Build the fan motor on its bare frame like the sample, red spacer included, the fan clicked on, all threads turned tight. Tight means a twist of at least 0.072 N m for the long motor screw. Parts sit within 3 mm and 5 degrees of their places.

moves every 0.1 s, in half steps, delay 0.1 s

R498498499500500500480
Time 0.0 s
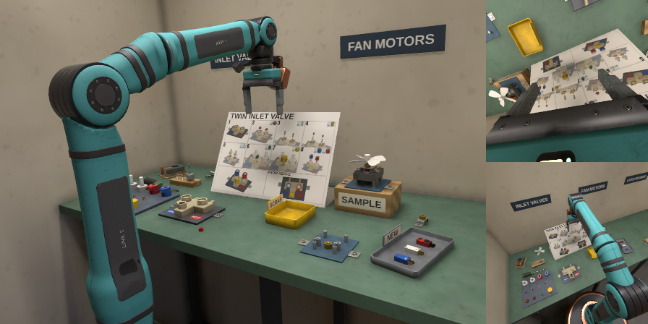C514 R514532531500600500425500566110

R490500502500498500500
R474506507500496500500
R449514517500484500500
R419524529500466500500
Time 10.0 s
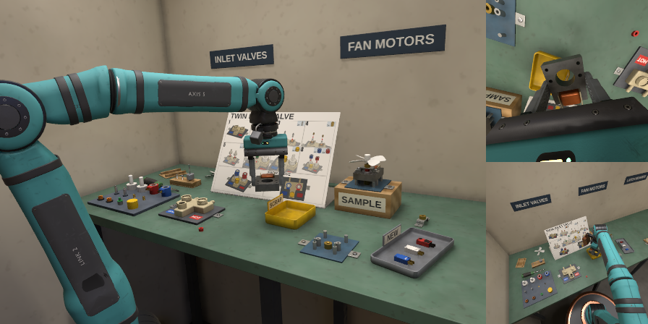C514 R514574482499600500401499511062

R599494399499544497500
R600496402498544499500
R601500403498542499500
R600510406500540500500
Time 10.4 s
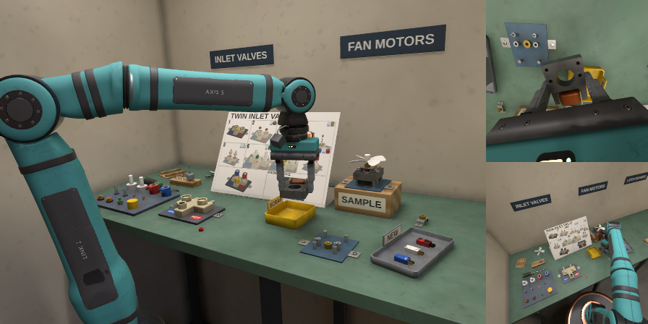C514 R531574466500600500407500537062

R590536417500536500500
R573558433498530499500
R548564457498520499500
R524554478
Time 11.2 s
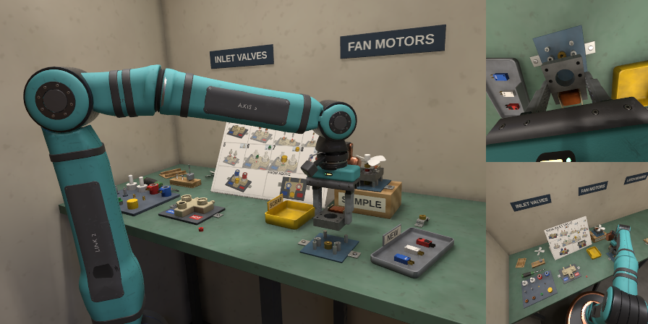C514 R547587451500600500418500558062

hold
hold
R497496501
R496496503
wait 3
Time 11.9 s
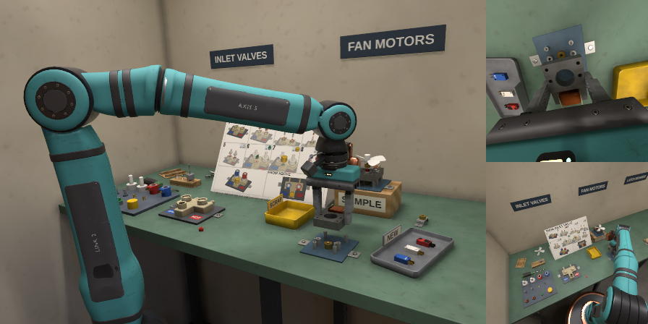C514 R547588451500600500418500558062

R494498495
R491504487
R485510477501500498500
R483514471
R483516476
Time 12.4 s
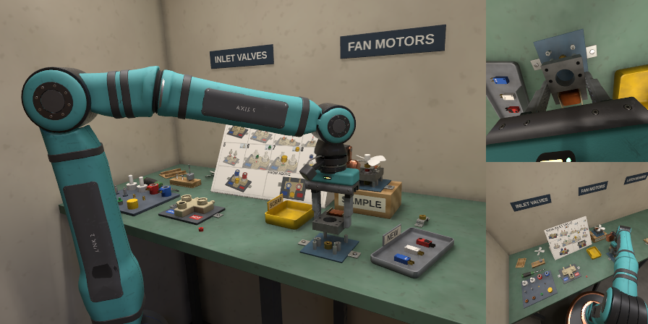C514 R546589448500600500418500558062

R488516483
R493514492
R496514496
R496512498
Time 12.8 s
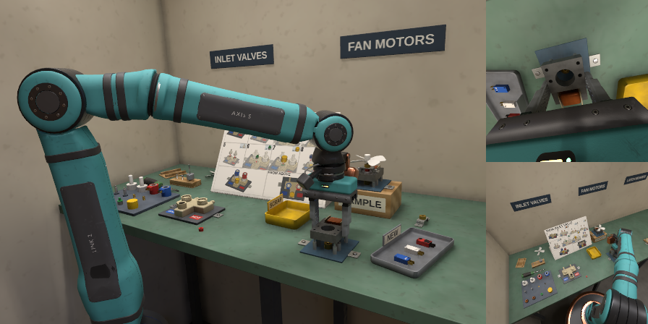C514 R545593446500600500418500558062

R498510499
hold
R497500501
hold
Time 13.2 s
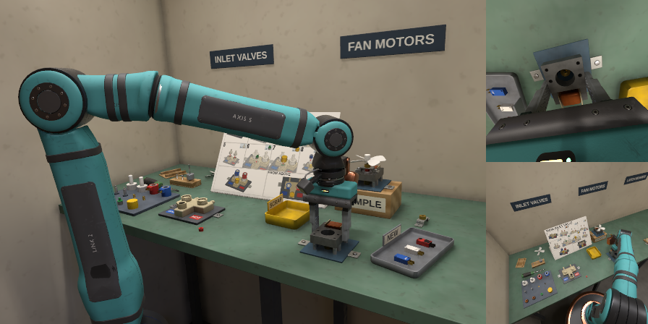C514 R544595446500600500418500558062

hold
R498500499500500500518
hold
hold
hold
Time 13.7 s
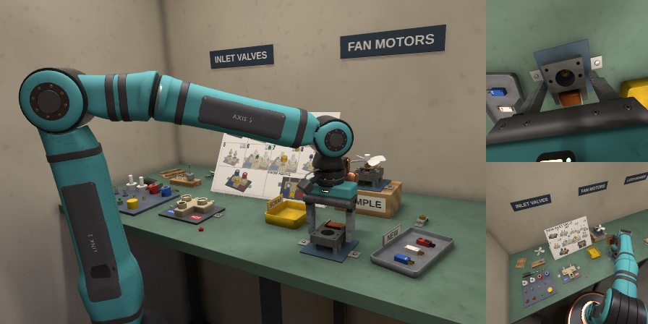C514 R544595446500600500418500558080

R497498501
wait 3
R498482499
R497460501
R488428507
R475406519
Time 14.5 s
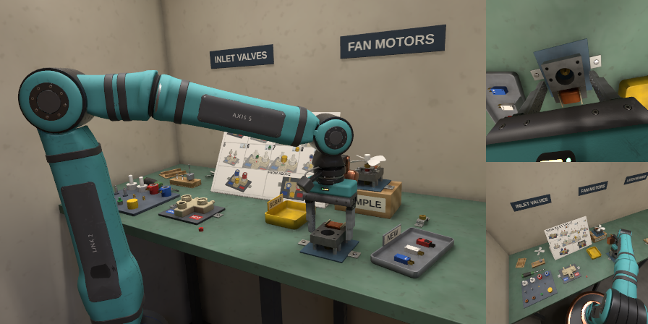C514 R544593446500600500418500558080

R447410539
R423428560500500500460
R403456579500500500460
R396478589500500500460
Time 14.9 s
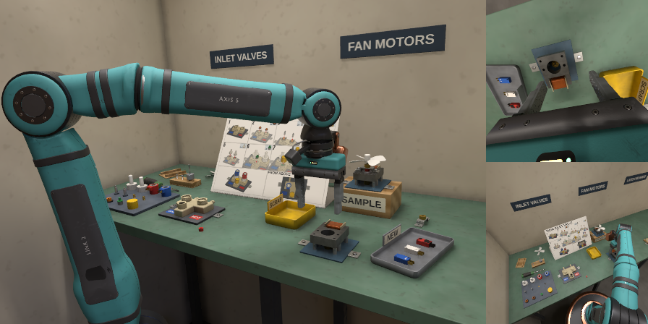C514 R537579451500600500418500558076

R396492594502500501472
R398496594
R399496597
R399498600
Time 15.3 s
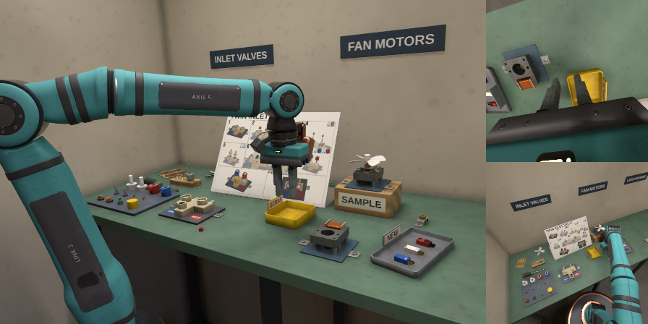C514 R520576467501600500418501558026

R403498602
R404498604
R408498606
R409498607
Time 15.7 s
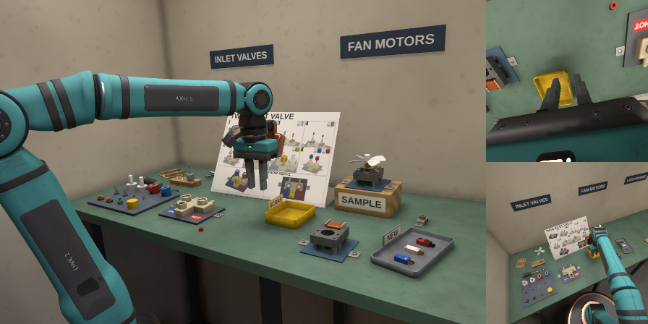C514 R503575484501600500418501558026

R412498610
R414498611502500501500
R416498615
R418498616
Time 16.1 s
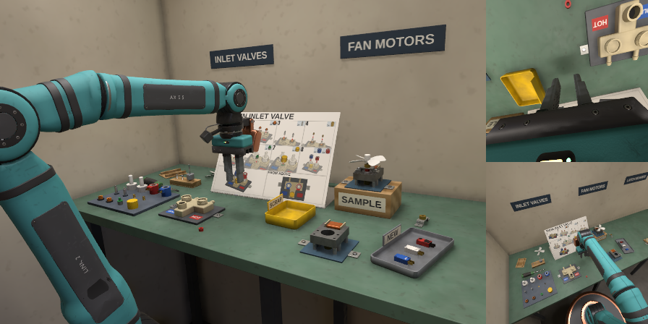C514 R488575503501600500418501558026

R422498618
R423498620
R426498622
R428498623
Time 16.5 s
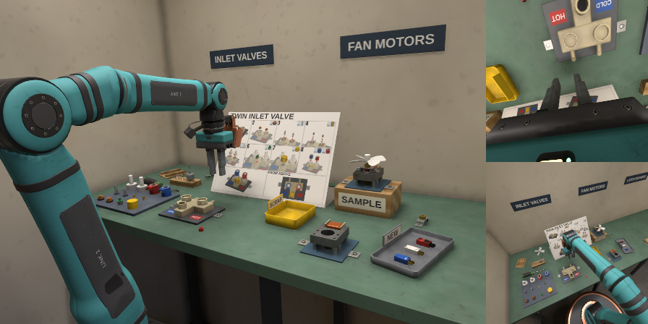C514 R474575523501600500418501558026

R432498625
R434498626
R437498627
R439498628
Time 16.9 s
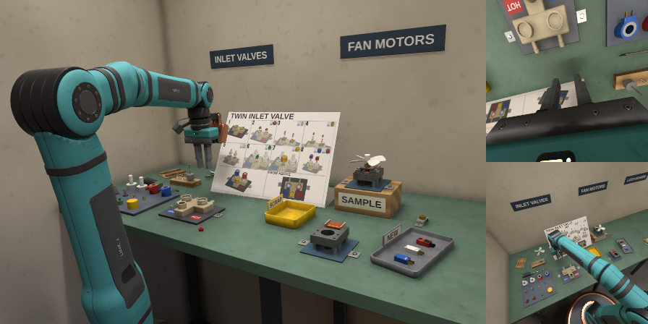C514 R462574544501600500418501558026

R443498628
R445498629
R451498627
R454498620
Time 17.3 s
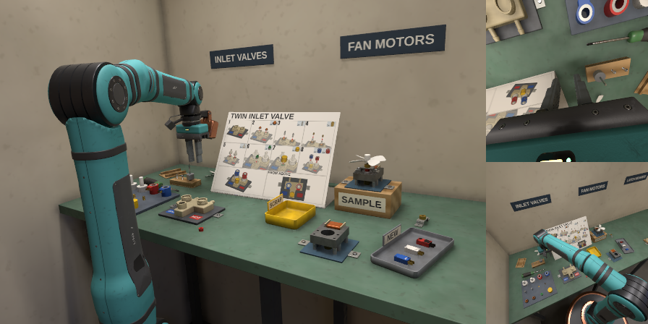C514 R452574566501600500418501558026

R466500597
R475500568
R487498536
hold
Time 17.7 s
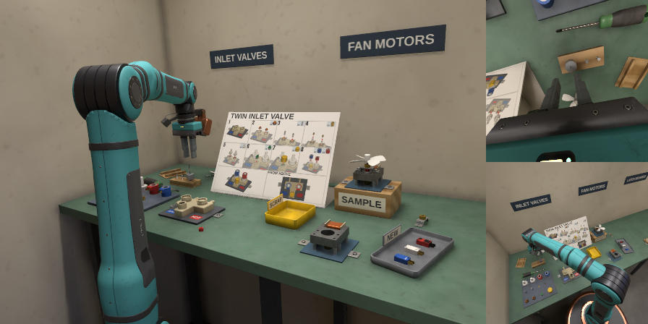C514 R445574584501600500418501558026

hold
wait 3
R502498496
R503498495
hold
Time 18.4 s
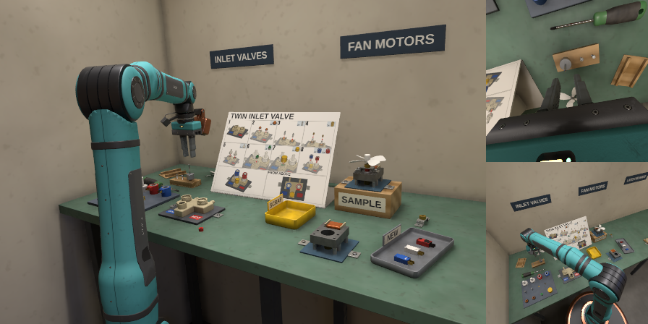C514 R445574586500600500418500558026

hold
hold
R495514491
R491532487
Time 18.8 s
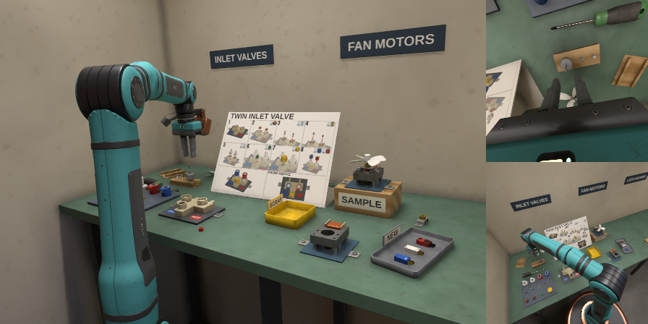C514 R445574586500600500418500558026

R492554485
R494566490
R496564494
R499548497
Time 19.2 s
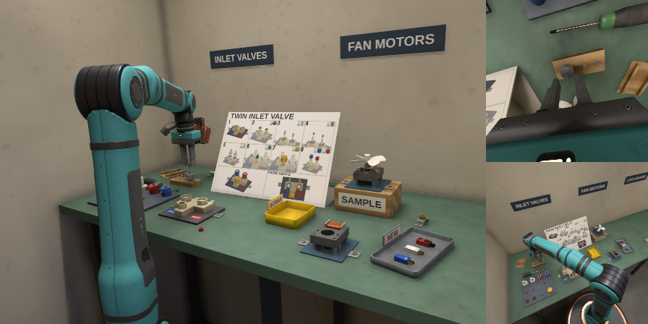C514 R444584584500600500418500558026

R500526496
hold
hold
hold
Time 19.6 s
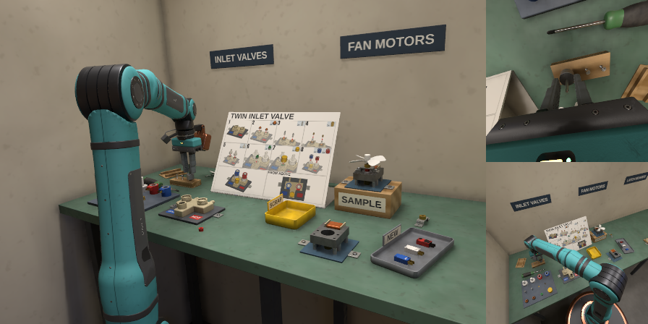C514 R443589584500600500418500558026

R501498498500500500474
hold
hold
hold
hold
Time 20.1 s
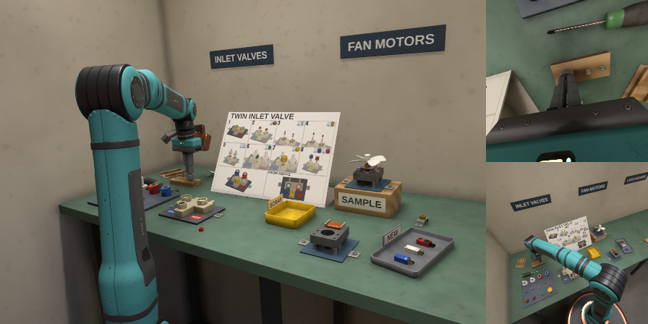C514 R443589584500600500418500558004

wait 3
R499484497
R499470497
R500452496
R504438493
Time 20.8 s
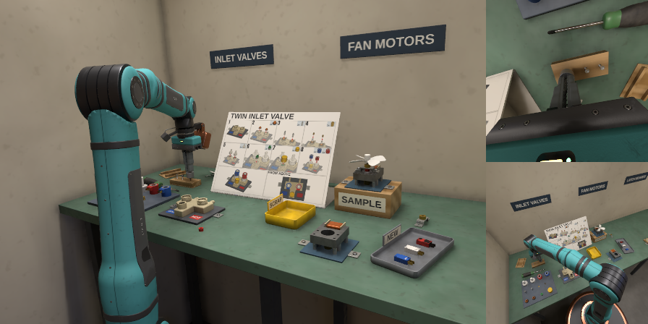C514 R443586584500600500418500558004

R512416481
R525402463
R544410434
R559434411
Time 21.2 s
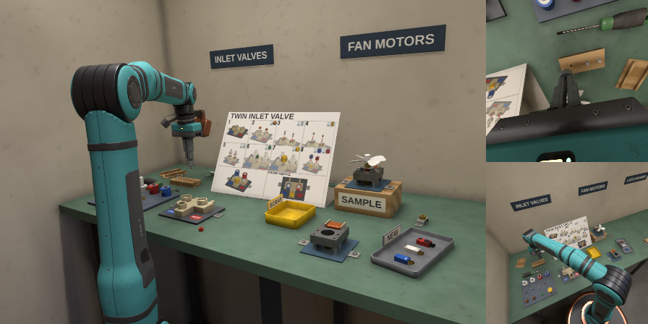C514 R446573580500600500418500558004

R570462394
R575482388
R577494384
R577498384
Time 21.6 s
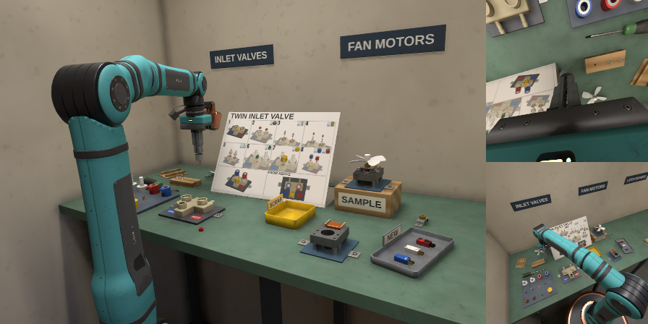C514 R458566563500600500418500558004

R577498384
R577498384
R577498384
R577498384
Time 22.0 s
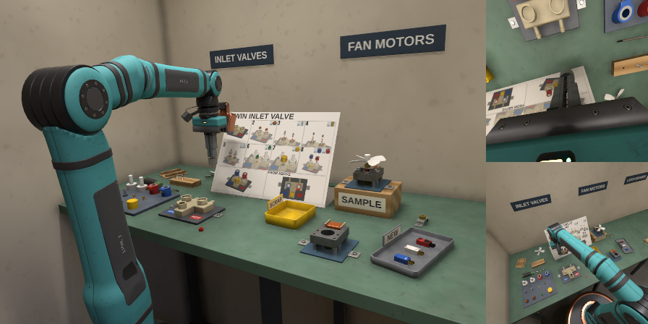C514 R472566543500600501418499558004

R579498385
R577498384
R577498384
R577498384
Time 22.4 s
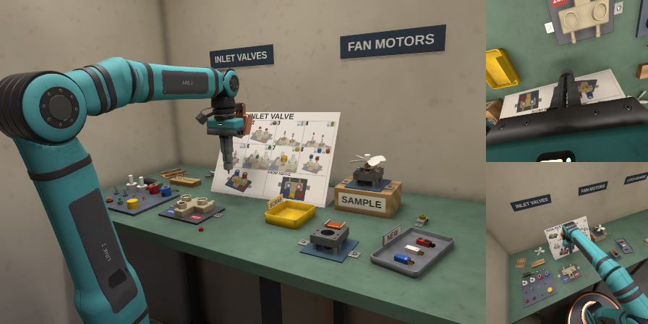C514 R486566524500600501418499558004

R579498385
R579498385
R577498384
R577498384
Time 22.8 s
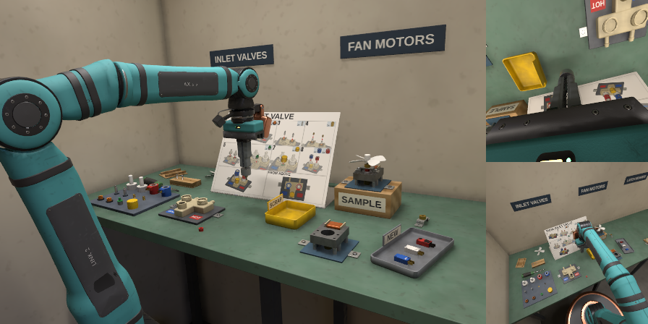C514 R499566505500600501418499558004

R577498384
R579498385
R580498383
R580498383
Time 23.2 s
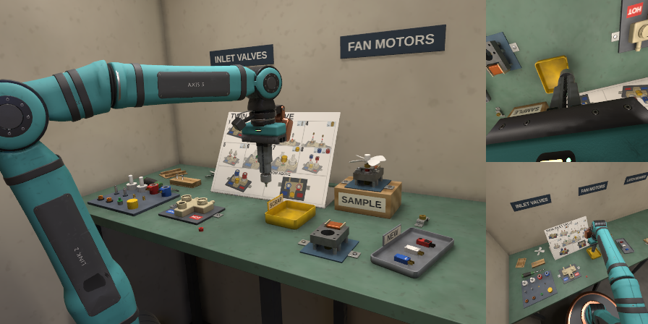C514 R513566485500600501418499558004

R578498382
R577500384
R579500385
R579504385
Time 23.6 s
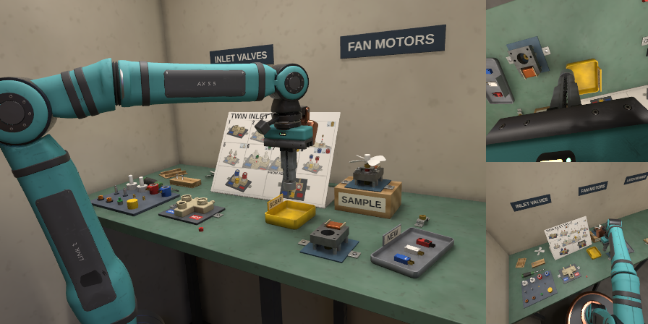C514 R526566466500600501418499558004

R576518386
R570536394
R553562419
R535578448
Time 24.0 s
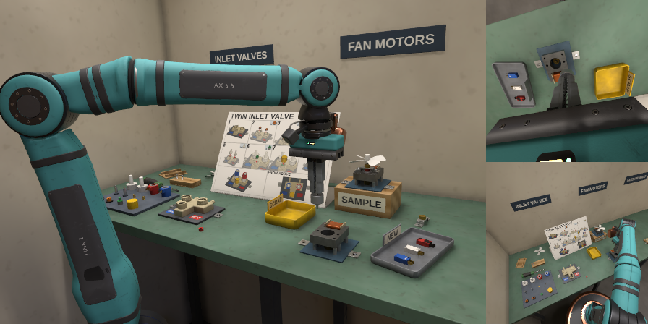C514 R539570447500600501418499558004

R517574475
R507560490
R501534498
hold
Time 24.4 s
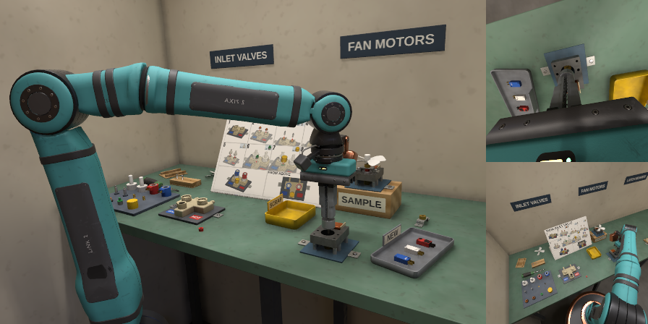C514 R543583443500600500418500558004

hold
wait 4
R496498500
hold
hold
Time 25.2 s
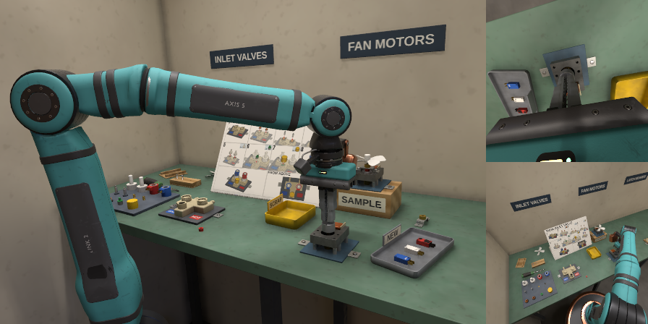C514 R543584443500600500418500558004

R497496501
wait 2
R498504499
R498512499
R498518499
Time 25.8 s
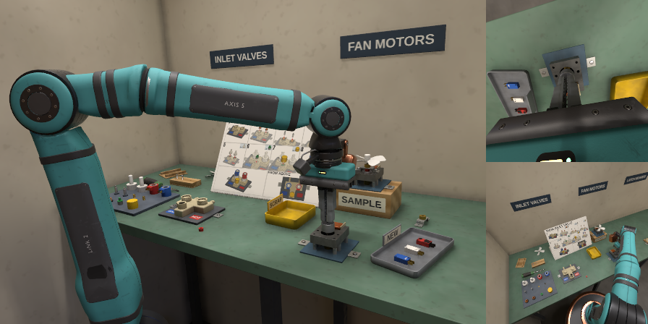C514 R543584443500600500418500558004

R496520500499500502500
R496518500
R497516501
R498512499
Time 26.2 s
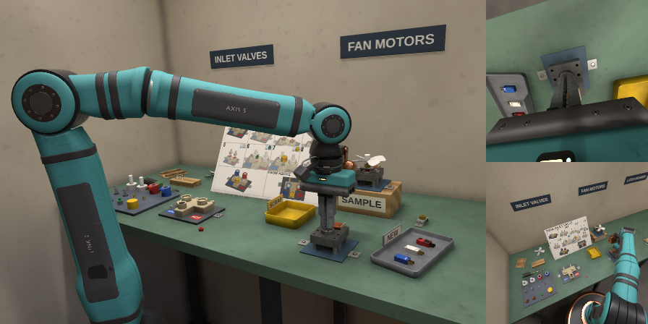C514 R542588443499600500418500558004

R498512499
R498508499
hold
hold
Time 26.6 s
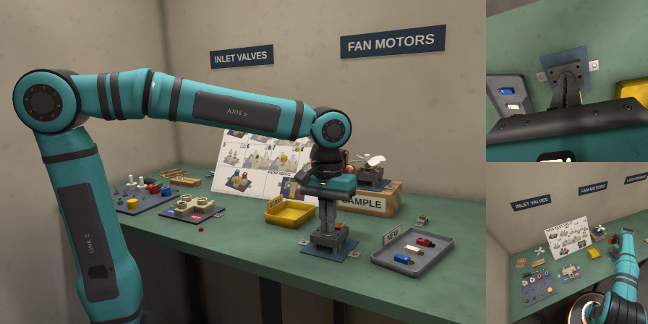C514 R543590443499600500418500558004

R497500501500500500520
hold
hold
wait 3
R498482499
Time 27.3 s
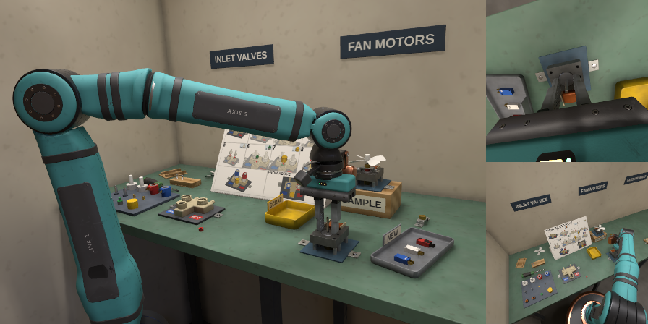C514 R543590443499600500418500558024

R496464500
R481440506
R463428515
R432436533
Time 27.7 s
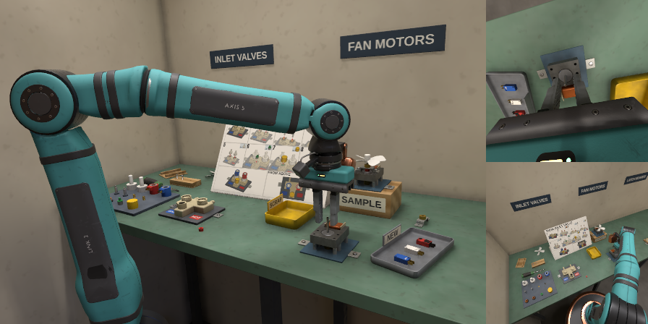C514 R541584444499600500418500558024

R405456549500500500508
R386476560
R379488561
R378496562
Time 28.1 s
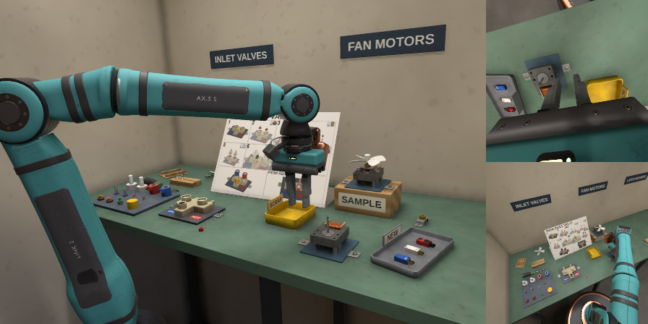C514 R525577452500600499418500558024

R376498561
R376500561
R378498562
R378500562
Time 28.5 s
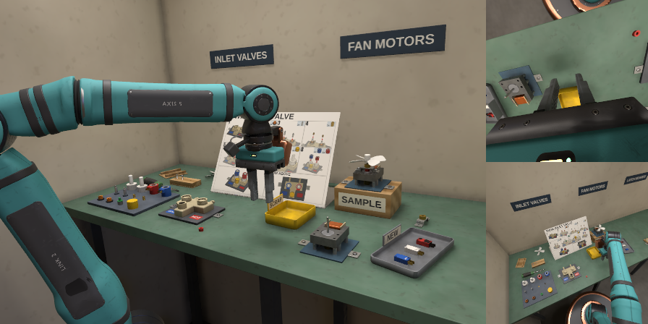C514 R504577462500600499418501558032

R379500561
R382502558502500501500
R388502556
R396516553
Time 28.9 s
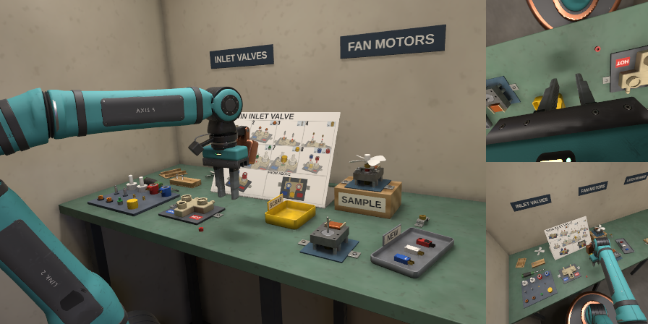C514 R484577473500600499418501557032

R401534551
R422548540
R452548525
R479536512502500501500
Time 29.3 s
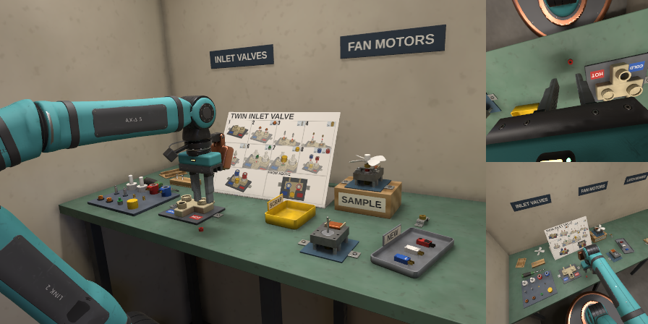C514 R468582480500600499418501557032

R493520505
hold
hold
hold
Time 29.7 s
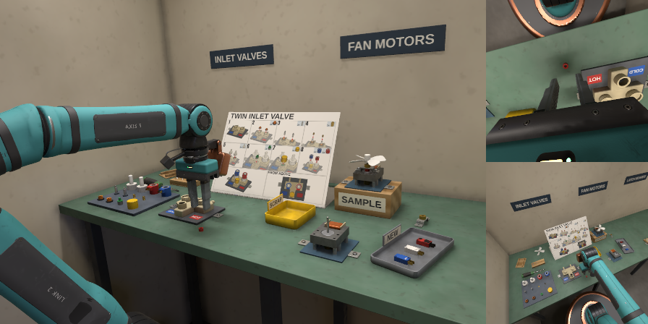C514 R466586481500600500418500557032

hold
hold
hold
R502500501
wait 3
R497516496
R496534494
